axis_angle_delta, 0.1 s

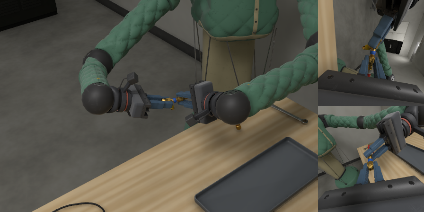R 806 -374 988, -26 91 -33, 96 28 1, 15. L 792 -329 990, -74 -57 -35, -35 -12 93, 15. Camera 1721 -398 1663, -80 0 -60, 4 100 -5

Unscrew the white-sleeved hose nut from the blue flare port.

right position: 0.0 -0.1 0.0; rotation: 0.86 0.32 0.39 0.5; gripper: 0.0
left position: 0.0 0.1 -0.1; rotation: -0.33 0.95 0.00 13.6; gripper: 0.0
